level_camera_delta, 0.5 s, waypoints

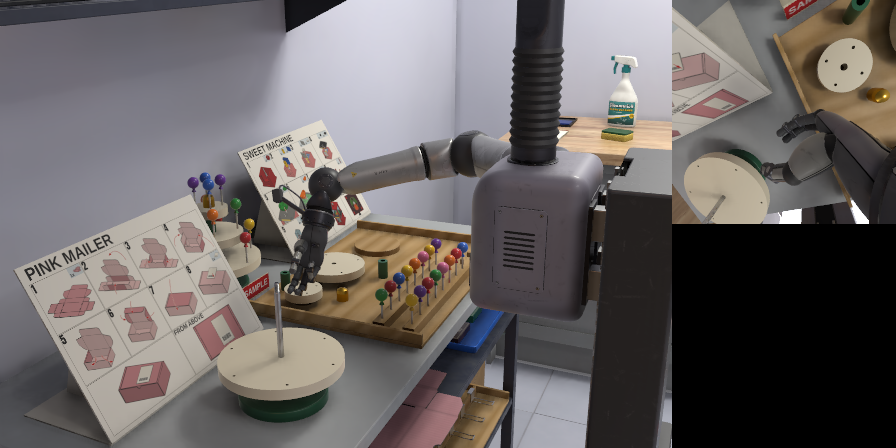R -99 557 1318, -29 35 -89, -2 93 37, 40, tips 12 13 104, 20 66 105, 6 66 105, -8 34 55. Base. Camera 676, -1 32 95, 100 3 0

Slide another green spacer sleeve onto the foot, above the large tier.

R500512591564525502501t500500500i500500500r500500500 B500500500
